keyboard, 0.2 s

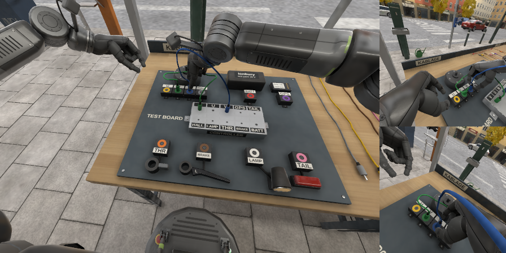R -5 340 427, -22 97 -3, -14 0 99, 11, tips 15 28 124, 15 65 125, 6 43 74, -10 41 66, -22 39 60. L -175 287 448, 62 74 -25, -38 0 -93, 7, tips 15 -31 124, 15 -62 125, 6 -43 74, -10 -40 66, -22 -39 59. Base. Camera 417, -1 82 57, 100 2 0

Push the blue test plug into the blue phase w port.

-
